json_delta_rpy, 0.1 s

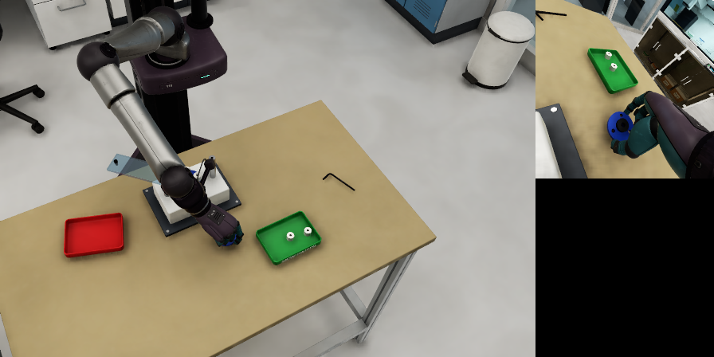R 676 -61 26, -5 5 -100, 79 62 0, 35, tips 16 12 124, 15 80 125, 6 45 62, -10 43 56, -22 42 51. Base. Camera 1347 -325 1255, -52 29 -80, 43 90 5

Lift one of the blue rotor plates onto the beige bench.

{"arm": {"grip": 0.40, "thumb": {"thumb_x": 0.0, "thumb_y": -2.2, "thumb_z": 0.0}, "index": {"index_x": 0.5, "index_y": 2.6, "index_z": 0.1}}}
